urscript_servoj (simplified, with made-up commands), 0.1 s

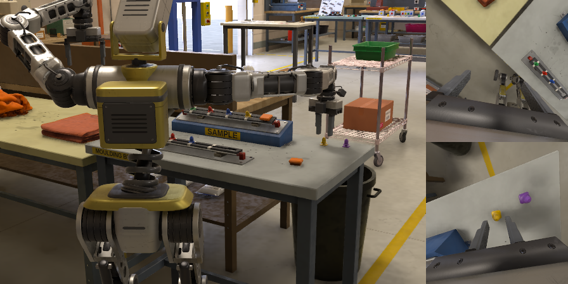R joints 85 65 -89 51 -89 86 -158, 465 -574 50, 0 0 -100, -59 -81 0, 36. L joints 135 46 -113 84 -61 104 -144, 448 275 313, 0 0 -100, 0 -100 0, 110. Torso joints 399. Base. Camera -1485 -315 569, 96 7 -27, 7 -100 -2
right: servoj([1.4825, 1.1373, -1.5579, 0.8853, -1.5538, 1.4970, -2.7628])
right: rq_move(172)
left: servoj([2.3525, 0.7959, -1.9707, 1.4643, -1.0654, 1.8110, -2.5200])
left: rq_move(0)
set_torso([0.399])
set_base([0.000, 0.000, 0.0000])

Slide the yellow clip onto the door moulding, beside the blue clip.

right: servoj([1.4461, 1.1260, -1.5590, 0.8708, -1.5439, 1.4606, -2.7321])
set_base([0.000, 0.000, 0.0003])
